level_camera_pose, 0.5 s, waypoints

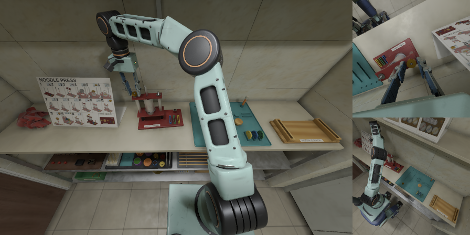R -220 374 502, 0 100 0, -99 0 13, 38. Base. Camera 617, 0 76 65, 100 0 0
R445594375500600500401500513038 B500500500

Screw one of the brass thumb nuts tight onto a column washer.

R445594375500600500401500513023
